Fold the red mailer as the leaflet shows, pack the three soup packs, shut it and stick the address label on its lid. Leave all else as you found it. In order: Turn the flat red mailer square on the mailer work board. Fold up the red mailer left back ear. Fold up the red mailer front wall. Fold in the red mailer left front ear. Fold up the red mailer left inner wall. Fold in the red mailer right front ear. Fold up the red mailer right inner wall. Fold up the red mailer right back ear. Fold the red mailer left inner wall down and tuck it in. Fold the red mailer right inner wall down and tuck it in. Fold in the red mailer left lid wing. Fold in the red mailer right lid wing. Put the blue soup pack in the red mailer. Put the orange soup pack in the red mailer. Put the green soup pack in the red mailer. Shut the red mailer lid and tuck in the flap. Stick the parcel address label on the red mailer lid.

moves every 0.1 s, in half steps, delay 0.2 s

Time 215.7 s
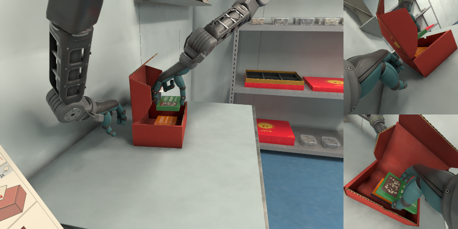C521 R498568465500600500401500511070t515505624i523590625m506590625r490542556e578481524 L457582440517590540465543417036t515478624i524428625m506428625r490460566e468475366

R475556492500502500500e464522478
R485554495e470516478
R493546498
R496532501
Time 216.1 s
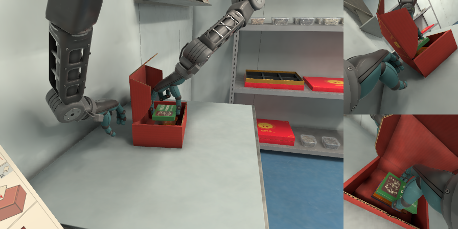C521 R494578464500600500401500512070t515505624i523590625m506590625r490542556e573485521 L457582440517590540465543417036t515478624i524428625m506428625r490460566e468475366

R498518500
R500506500
hold
hold
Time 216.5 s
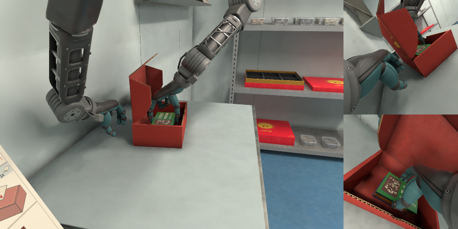C521 R493584464500600500401500512070t515505624i523590625m506590625r490542556e569486518 L457582440517590540465543417036t515478624i524428625m506428625r490460566e468475366

Rt501511500i500495500m500494499r500501500
Rt500504500i500498500m500498500
Rt500499500i500501500m500501500r500499500
Rt500497500i500503500m500503500r500499500
Rt500495500i500505500m500505500
Rt500494500i500505500m500505500r500499504
Rt500497500i500502500m500502500r500498507
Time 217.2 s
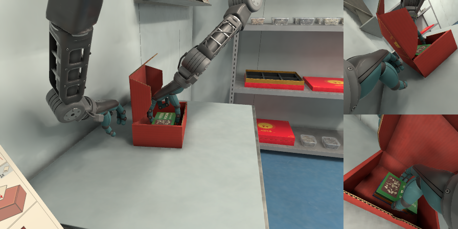C521 R493584464500600500401500512075t515502624i524592625m506592625r490542556e569486518 L457582440517590540465543417036t515478624i524428625m506428625r490460566e468475366

Rr500499508
R500498500
R500496500r500500503
R500490500r500500502
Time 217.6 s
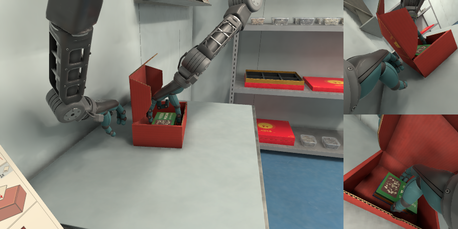C521 R493584464500600500401500512082t515498624i524595625m506595625r490540563e569486518 L457582440517590540465543417036t515478624i524428625m506428625r490460566e468475366

R502468500
R508442500500500502500
R522424497498500511500
R537418493496498517500
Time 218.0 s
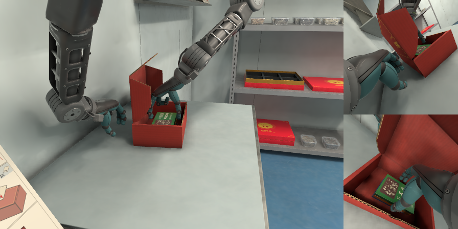C521 R493579463500600500401500512082t515498624i524595625m506595625r490540566e571486519 L457582440517590540465543417036t515478624i524428625m506428625r490460566e468475366

R545432491493498522500e548468536
R539452493493498524500
R523474494496500517500
hold
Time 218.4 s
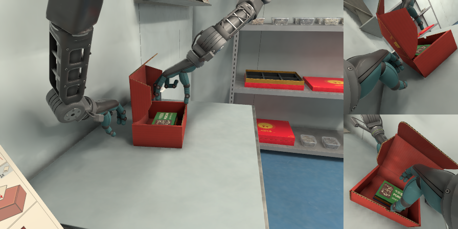C521 R501564462487599496401487511082t515498624i524595625m506595625r490540566e581480525 L457582440517590540465543417036t515478624i524428625m506428625r490460566e468475366

hold
hold
R510472491499498513500t500507500i500494500m500494500 L513502509
R519440483496498528500t500513500i500488500m500488500 L525504517
